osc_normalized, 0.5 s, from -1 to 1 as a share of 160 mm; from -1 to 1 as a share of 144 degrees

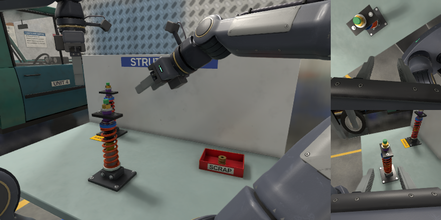R 402 23 371, 26 81 -53, 95 -31 0, 52. L 347 206 392, 1 0 -100, -73 -69 0, 51. Base. Camera -92 -199 455, 91 32 -27, 33 -95 -1

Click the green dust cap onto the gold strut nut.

[0.000, 0.000, 0.000, 0.000, 0.000, 0.000, 0.06, -0.010, 0.000, 0.003, 0.000, 0.000, 0.000, 0.08, 0.000, 0.000, 0.000]
